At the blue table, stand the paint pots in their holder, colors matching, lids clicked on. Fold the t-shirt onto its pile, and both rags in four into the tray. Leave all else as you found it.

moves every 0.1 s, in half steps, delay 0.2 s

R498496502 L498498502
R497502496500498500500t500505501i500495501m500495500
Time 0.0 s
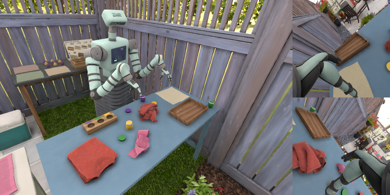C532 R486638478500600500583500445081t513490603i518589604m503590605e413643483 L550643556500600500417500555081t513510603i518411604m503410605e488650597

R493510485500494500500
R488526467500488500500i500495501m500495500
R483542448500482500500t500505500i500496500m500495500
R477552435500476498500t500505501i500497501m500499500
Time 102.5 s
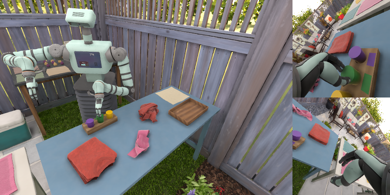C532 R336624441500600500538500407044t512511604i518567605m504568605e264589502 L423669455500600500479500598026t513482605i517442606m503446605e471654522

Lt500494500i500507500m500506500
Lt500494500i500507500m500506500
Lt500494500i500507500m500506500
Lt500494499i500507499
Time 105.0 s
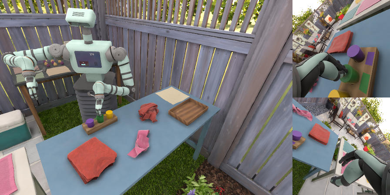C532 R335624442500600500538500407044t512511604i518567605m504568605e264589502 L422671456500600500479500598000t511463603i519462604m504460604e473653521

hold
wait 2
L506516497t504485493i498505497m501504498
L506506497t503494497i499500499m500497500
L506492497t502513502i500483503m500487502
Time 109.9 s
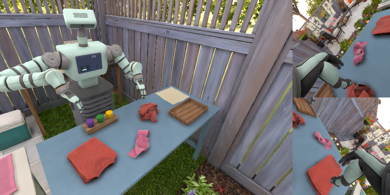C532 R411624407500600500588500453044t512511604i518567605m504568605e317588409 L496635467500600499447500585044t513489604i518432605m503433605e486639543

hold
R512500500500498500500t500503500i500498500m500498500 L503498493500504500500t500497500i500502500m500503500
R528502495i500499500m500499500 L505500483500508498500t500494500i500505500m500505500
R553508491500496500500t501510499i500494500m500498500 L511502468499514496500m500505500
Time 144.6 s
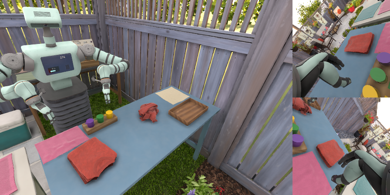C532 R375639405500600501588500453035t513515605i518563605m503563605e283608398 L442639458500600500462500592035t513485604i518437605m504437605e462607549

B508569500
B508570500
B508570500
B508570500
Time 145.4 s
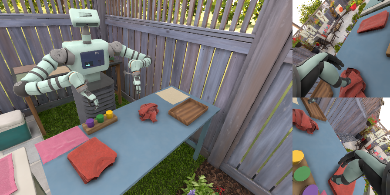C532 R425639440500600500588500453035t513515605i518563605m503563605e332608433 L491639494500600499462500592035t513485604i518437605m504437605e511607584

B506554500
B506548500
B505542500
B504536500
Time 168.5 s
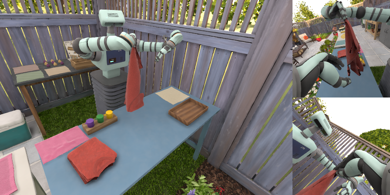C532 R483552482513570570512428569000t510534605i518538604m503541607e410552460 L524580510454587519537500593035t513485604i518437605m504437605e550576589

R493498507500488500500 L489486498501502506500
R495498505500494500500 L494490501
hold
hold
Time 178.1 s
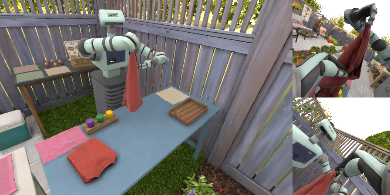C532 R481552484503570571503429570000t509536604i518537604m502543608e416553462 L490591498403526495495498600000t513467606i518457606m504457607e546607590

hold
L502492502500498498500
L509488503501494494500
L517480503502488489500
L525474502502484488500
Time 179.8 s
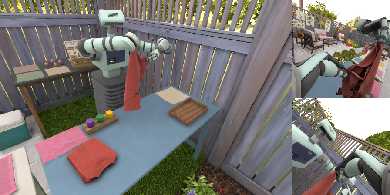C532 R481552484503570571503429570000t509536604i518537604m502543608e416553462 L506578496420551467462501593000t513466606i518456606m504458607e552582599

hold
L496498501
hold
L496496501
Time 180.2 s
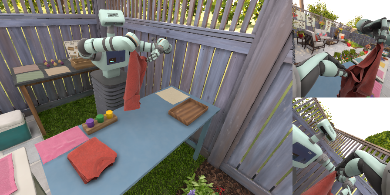C532 R481552484503570571503429570000t509536604i518537604m502543608e416553462 L506578496420551467462501593000t513466606i518456606m504458607e552582599

hold
hold
L496498503
hold
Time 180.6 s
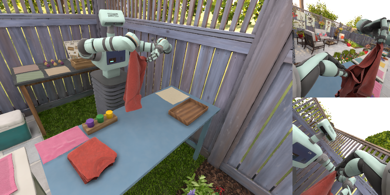C532 R481552484503570571503429570000t509536604i518537604m502543608e416553462 L506578496420551467462501593000t513466606i518456606m504458607e552582599

hold
hold
hold
hold
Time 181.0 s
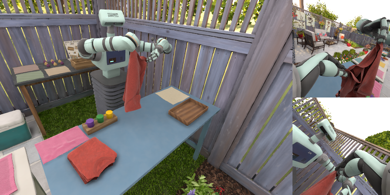C532 R481552484503570571503429570000t509536604i518537604m502543608e416553462 L506578496420551467462501593000t513466606i518456606m504458607e552582599

hold
hold
hold
hold
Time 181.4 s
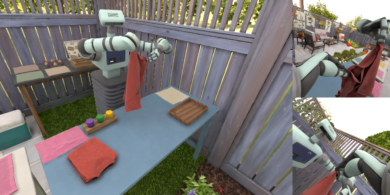C532 R481552484503570571503429570000t509536604i518537604m502543608e416553462 L506578496420551467462501593000t513466606i518456606m504458607e552582599

hold
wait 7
R496498503 L498494500499500496500
R498500502 L498490500501498492500
R498504502 L498484500500494486500
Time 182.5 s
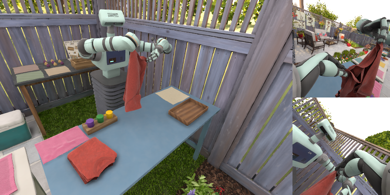C532 R481552484503570571503429570000t509536604i518537604m502543608e416553462 L506578496420551467462501593000t513466606i518456606m504458607e552582599

R498506502 L496478501497492480500
R498506502 L496474501496492476500
R498506502 L498474498496490476500
R498508502 L498474498498490476500
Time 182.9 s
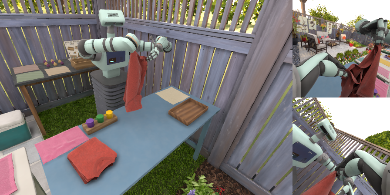C532 R482553483503570571503429570000t509536604i518537604m502543608e416553462 L506576496427558464459506591000t513466606i518456606m504458607e552578599

R498508502 L496474501498490474500
R498508502 L496474501496490474500
R498506502 L496476499496492476500
R498506502 L498476498498492476500
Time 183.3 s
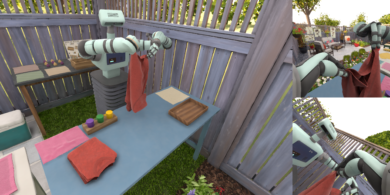C532 R482555483503570571503429570000t509536604i518537604m502543608e416554462 L506571495442569458455516588000t513466606i518456606m504458607e552570598

R500506502 L498476498498490474500
R500508502 L496474501496490474500
R498508502 L494474501496490476500
R498506502 L496476499498490476500
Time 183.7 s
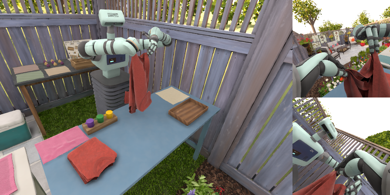C532 R482558483503570571503429570000t509536604i518537604m502543608e417555461 L507566494459578452453527584000t513466606i518456606m504458607e550564595

R498506502 L496476499498492474500
R498508502 L496476499496492474500
R500508502 L496476501496490476500
R500506502 L496476501496490476500
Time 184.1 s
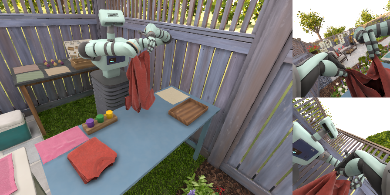C532 R483560483503570571503429570000t509536604i518537604m502543608e417556461 L507562494477583448453538580000t513466606i518457606m504459606e548557593

R498506502 L496476499498490476500
R498508502 L498476498498490474500
R500506500 L496478499496490474500
R500506502 L496478499496492476500
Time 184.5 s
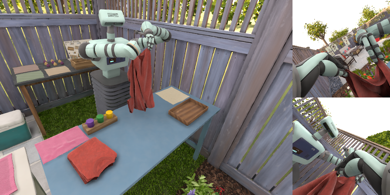C532 R483562483503570571503429570000t509536604i518537604m502543608e417557461 L507557493497584445455548576000t513466606i518457606m504459606e546552589

R498508502 L498476500498492476500
R498508502 L498478500496490476500
R500506502 L496480499496490478500
L496484501497494482500
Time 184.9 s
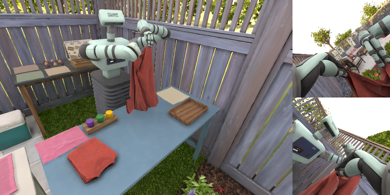C532 R484564483503570571503429570000t509536604i518537604m502543608e417558461 L508553492516581444460557572000t513466606i518457606m504459606e543547586

R499500504 L496488501498496488500
R499500504 L498494502
hold
hold
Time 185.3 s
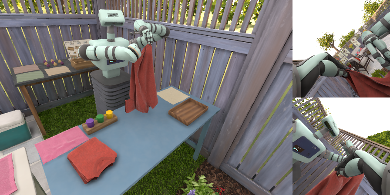C532 R484566482503570571503429570000t509536604i518537604m502543608e418559460 L508550492529577443465564568000t513466606i518457606m504459606e540544584

hold
hold
hold
L499496504
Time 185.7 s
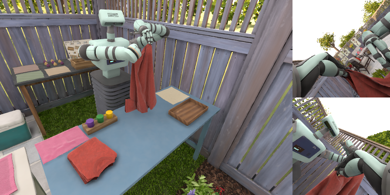C532 R484566482503570571503429570000t509536604i518537604m502543608e418559460 L508550492530577443465564568000t513466606i518457606m504459606e540544583

hold
hold
hold
hold
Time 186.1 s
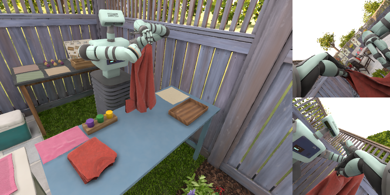C532 R484566482503570571503429570000t509536604i518537604m502543608e418559460 L508550492530577443465564568000t513466606i518457606m504459606e540544584

Rt507525488i498486493m502486492
Rt506512494i499497498m501497496
Rt504491500i500516503m501510499
Rt504479501i500524502m501518498
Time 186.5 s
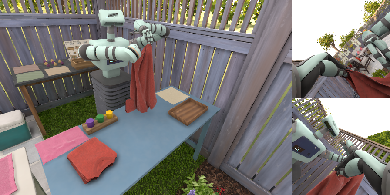C532 R484566482503570571503429570000t509536604i518537604m503543608e418559460 L508550492530577443465564568000t513466606i518457606m504459606e540544584

Rt505477501i500523501m501517498
Ri500517499
Rt501494500i500507499
Rt500499500
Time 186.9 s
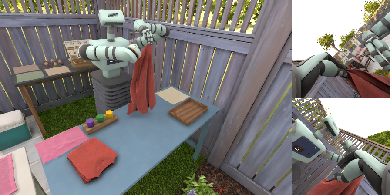C532 R484566482503570571503429570029t513518605i517559606m504560606e418559460 L508550492530577443465564568000t513466606i518457606m504459606e540544584

hold
Ri500499500 L498496502
hold
hold
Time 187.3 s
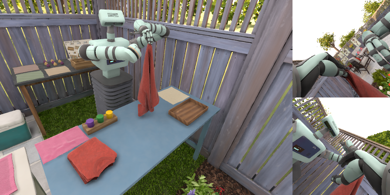C532 R484566482503570571503429570036t513515605i517564605m504563605e418559460 L508550492530577443465564568000t513466606i518457606m504459606e540544584

hold
R493494497 L500494500
R488490488 L504488497
R480484475 L507482495
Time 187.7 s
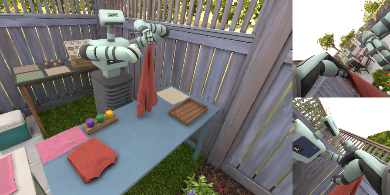C532 R484566482503570571503429570036t513515605i517563605m504563605e418559460 L508549492530577443465564568000t513466606i518457606m504459606e540544584

R474478464 L509476490
R470476456 L510472488
R468476457 L511470490
R471478460e514516502 L511470490e500500498
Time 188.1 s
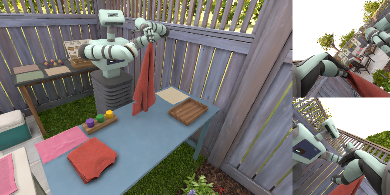C532 R479562475503570571503429570036t513515605i517563605m504563605e417559460 L510546490530577443465564568000t513466606i518457606m504459606e540543583

R480484477e516528499 L509474490e495496495
Re510524498 L505484495
hold
L499496504
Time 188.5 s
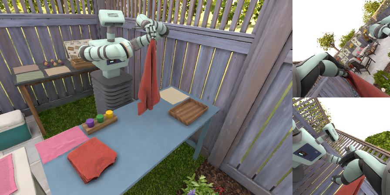C532 R475559467503570571503429570036t513515605i517563605m504563605e418561460 L512541487530577443465564568000t513466606i518457606m504459606e539542582

hold
hold
hold
R497498507
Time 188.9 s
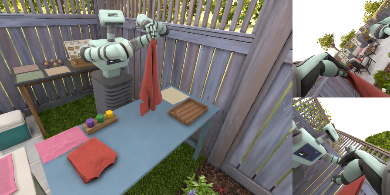C532 R475559467503570571503429570036t513515605i517563605m504563605e418563460 L513540487530577443465564568000t513466606i518457606m504459606e539542582

R497498509
hold
hold
hold
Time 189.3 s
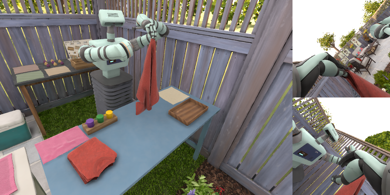C532 R475559467503570571503429570036t513515605i517563605m504563605e418563460 L513540487530577443465564568000t513466606i518457606m504459606e539542582

hold
hold
hold
hold
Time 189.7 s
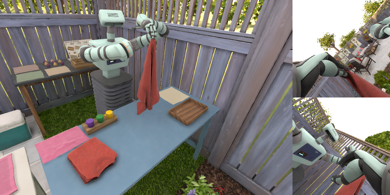C532 R475559468503570571503429570036t513515605i517563605m504563605e418563460 L513540487530577443465564568000t513466606i518457606m504459606e539542582

hold
hold
hold
hold
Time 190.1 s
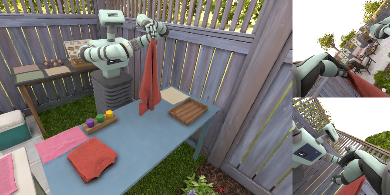C532 R475559468503570571503429570036t513515605i517563605m504563605e418563460 L513540487530577443465564568000t513466606i518457606m504459606e539542582

hold
hold
hold
hold
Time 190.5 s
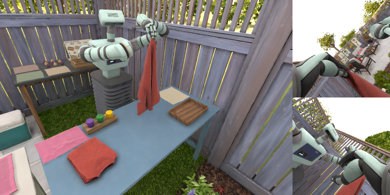C532 R475559468503570571503429570036t513515605i517563605m504563605e418563460 L513540487530577443465564568000t513466606i518457606m504459606e539542582

hold
hold
hold
hold
